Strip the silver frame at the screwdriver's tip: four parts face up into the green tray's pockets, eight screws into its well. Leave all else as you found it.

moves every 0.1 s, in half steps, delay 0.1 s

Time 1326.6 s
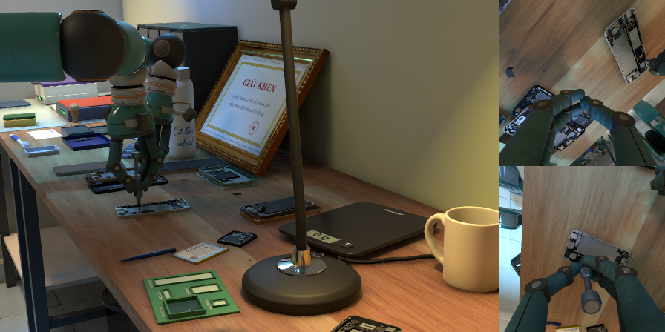C514 R445584549500600500572500569003t500491645i512509646m488513645e447516476 L447583587480595477467471410000t500506645i512496646m488497646e385523614

R500496502t500514493i500495498m500483492
R498498502
hold
hold
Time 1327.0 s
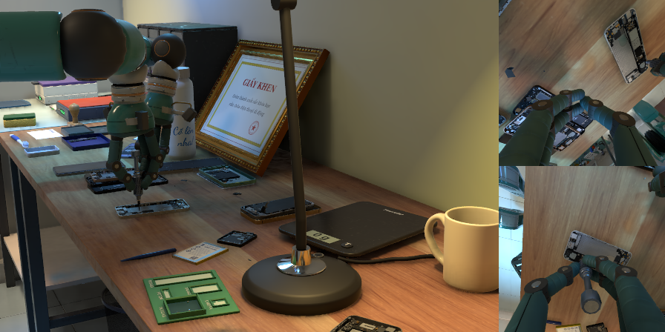C514 R445583550500600500572500569004t500490645i512509646m488513645e447516476 L447583587480595477467471410000t500506645i512496646m488497646e385523614

R500502500
R500504500
R500506500
hold
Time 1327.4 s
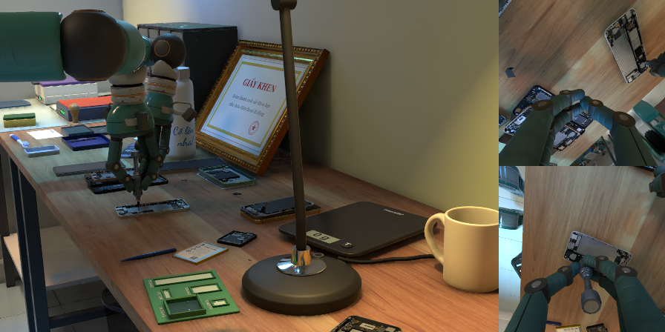C514 R445584550500600500572500569004t500490645i512509646m488513645e447516476 L447583587480595477467471410000t500506645i512496646m488497646e385523614

R500504500
Rm500483493
Rt500516492i500494497m500482492
Rt500518491i500492496m500480491
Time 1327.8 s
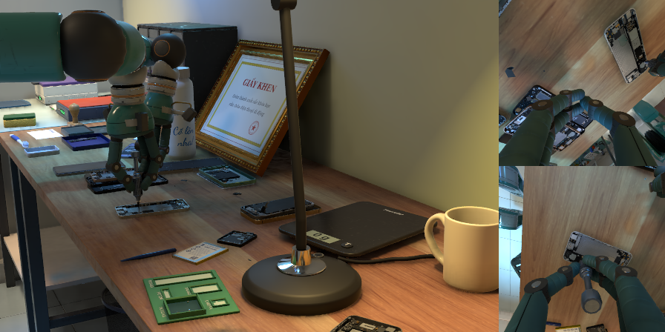C514 R445584550500600500572500569004t500490645i512509646m488513645e447516476 L447583587480595477467471410000t500506645i512496646m488497646e385523614

Rt500520490i500490496m500479490
Rt500521489i500490496m500478490
R500504500
hold
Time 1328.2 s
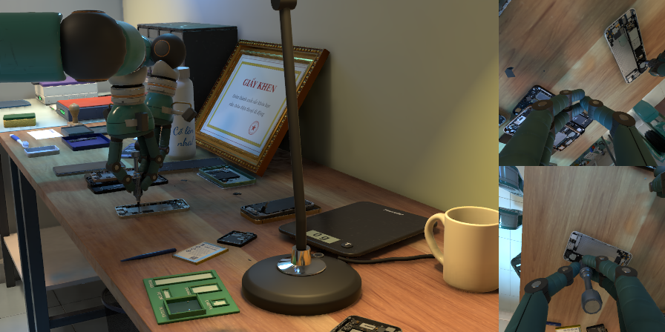C514 R445584550500600500572500569003t500491645i512509646m488513645e447516476 L447583587480595477467471410000t500506645i512496646m488497646e385523614

hold
hold
hold
hold
hold
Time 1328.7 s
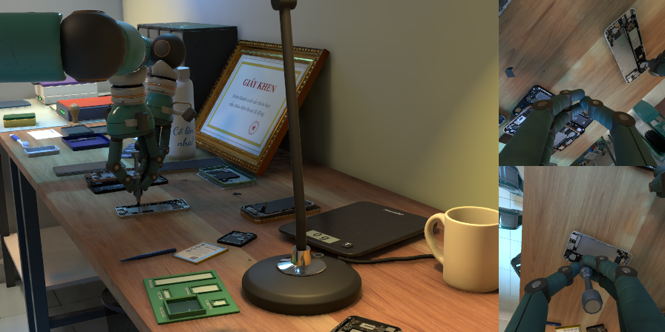C514 R445584550500600500572500569003t500491645i512509646m488513645e447516476 L447583587480595477467471410000t500506645i512496646m488497646e385523614

hold
R500502500
R500498498
hold
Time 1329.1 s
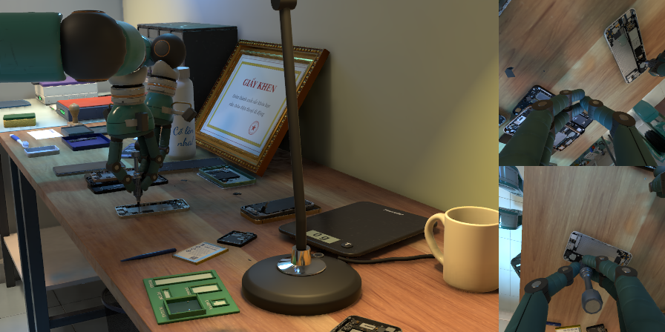C514 R445584550500600500572500569003t500491645i512509646m488513645e447516476 L447583587480595477467471410000t500506645i512496646m488497646e385523614

Rt500518491i500492497m500480491
Rt500514493i500495498m500483492
R500502500
R500504500e500494502
